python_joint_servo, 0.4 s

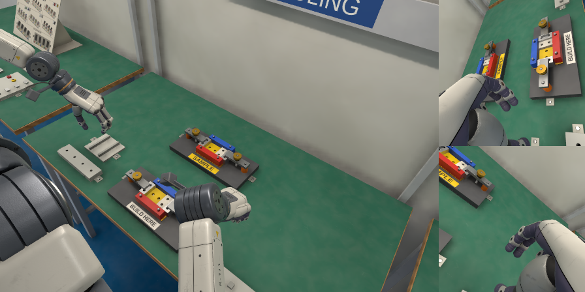R joints -9 50 -14 135 21 -75 43, 403 -267 195, 0 0 -100, 100 0 0, 47, tips 15 16 124, 24 78 125, 6 78 125, -10 40 66, -22 39 60. L joints 107 71 -144 120 -89 19 157, 407 253 193, 0 0 -100, -50 87 0, 47, tips 15 -16 125, 23 -78 125, 7 -78 125, -10 -40 65, -21 -39 59. Torso joints 857. Base. Camera 74 -478 832, 58 42 -70, 62 -78 4
right.servo_j([-0.149, 0.870, -0.251, 2.360, 0.359, -1.313, 0.749])
right.gripper.move(0.047)
right.move_thumb(0.015, 0.016, 0.124)
right.move_index(0.024, 0.078, 0.125)
right.move_middle(0.006, 0.078, 0.125)
right.move_ring(-0.010, 0.040, 0.066)
right.move_little(-0.022, 0.039, 0.060)
left.servo_j([1.872, 1.232, -2.518, 2.092, -1.550, 0.325, 2.743])
left.gripper.move(0.047)
left.move_thumb(0.015, -0.016, 0.125)
left.move_index(0.023, -0.078, 0.125)
left.move_middle(0.007, -0.078, 0.125)
left.move_ring(-0.010, -0.040, 0.065)
left.move_little(-0.021, -0.039, 0.059)
torso.move(0.857)
base.move(0.000, 0.000, 0.000)

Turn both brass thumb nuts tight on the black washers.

finish()
